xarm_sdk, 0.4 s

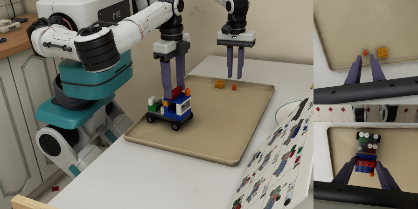R 380 -92 871, 0 0 -100, 20 98 0, 62. L 504 214 814, 0 0 -100, -100 7 0, 24. Base. Camera 744 -976 1310, -39 80 -45, 91 40 -7
right.set_servo_cartesian([380.4, -91.5, 871.4, -179.9, 0.3, 168.4])
right.set_gripper_position(415)
left.set_servo_cartesian([504.1, 214.2, 813.7, -179.7, 0.1, -93.8])
left.set_gripper_position(162)
base.move(0.0, 0.0, 0.0)

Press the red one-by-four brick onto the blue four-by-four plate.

right.set_servo_cartesian([380.6, -91.7, 865.4, -180.2, 0.0, 168.4])
right.set_gripper_position(330)
left.set_servo_cartesian([505.1, 214.2, 805.9, -179.8, 0.1, -93.8])
base.move(-0.1, 0.0, 0.0)
